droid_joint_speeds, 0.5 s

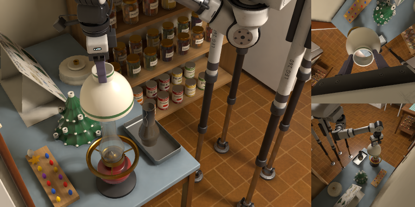R joints 65 116 -75 84 -65 106 -111, 729 -154 1196, -1 0 -100, -68 -73 0, 57. Torso joints 661. Camera 1197 402 1774, -56 -45 -70, -63 78 0

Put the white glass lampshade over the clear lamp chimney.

[-0.10, -0.23, -0.22, 0.19, -0.20, -0.28, 0.15, 0.55, 0.000]
